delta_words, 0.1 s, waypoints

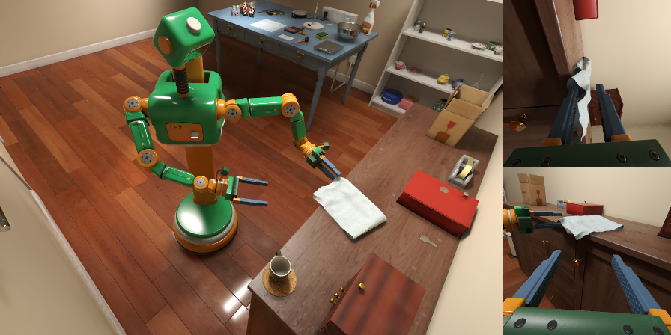R 80 724 563, 99 11 -6, -6 0 -100, 80. L 368 730 660, 51 1 -86, 0 -100 -2, 28. Camera 1554, 3 72 69, 100 -5 0

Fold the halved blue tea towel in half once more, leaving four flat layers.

R right 0 tipaway 0 L right 2 near 4 tipaway 0
